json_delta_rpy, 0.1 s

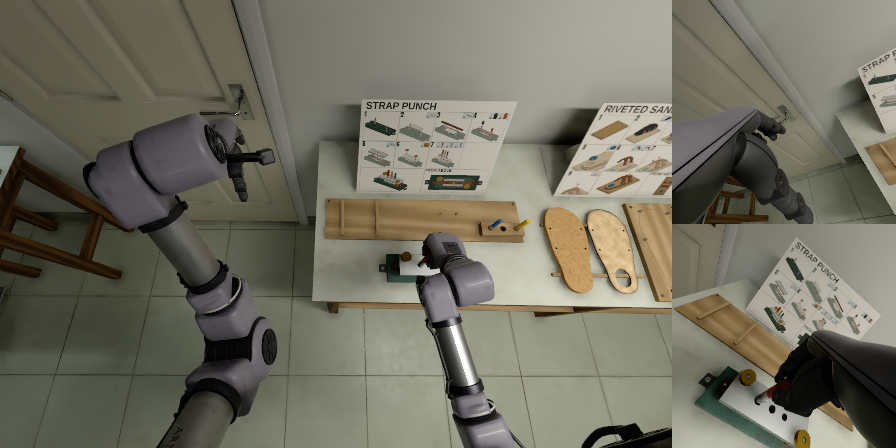R 360 -296 143, 0 0 -100, 97 -26 0, 8, tips 15 35 124, 21 57 126, 5 58 125, -12 42 57, -28 40 51. L 545 86 439, 0 1 -100, -100 1 0, 96, tips 15 12 123, 26 -105 124, 5 -106 125, -16 -106 122, -40 -102 103. Base. Camera 214 -13 918, 35 -9 -93, -24 -97 0

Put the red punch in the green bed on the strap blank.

{"right": {"position": {"x": 0.2, "y": -0.3, "z": -1.0}, "rotation": {"roll": -1.3, "pitch": -0.7, "yaw": 0.0}, "grip": 0.00}}
